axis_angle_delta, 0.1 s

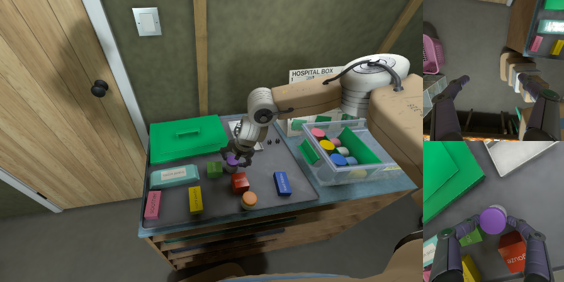R 464 -233 57, 29 3 -96, -62 -76 -20, 45, tips 0 -31 146, 0 31 146. L 368 350 384, 0 0 -100, 0 -100 0, 91, tips 0 54 146, 0 -53 147. Base. Head -18 46. Camera 97 -25 599, 66 -22 -72, -31 -95 0

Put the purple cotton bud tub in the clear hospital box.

right position: 0.0 0.0 2.5; rotation: -0.02 -0.61 -0.79 0.1; gripper: 3.1; thumb: 0.0 0.8 -0.1; index: 0.0 -1.4 -0.3
left position: 0.0 0.0 0.0; gripper: 9.2; thumb: 0.0 0.1 0.0; index: 0.0 0.0 0.0
base: 0.0 0.0 0.0
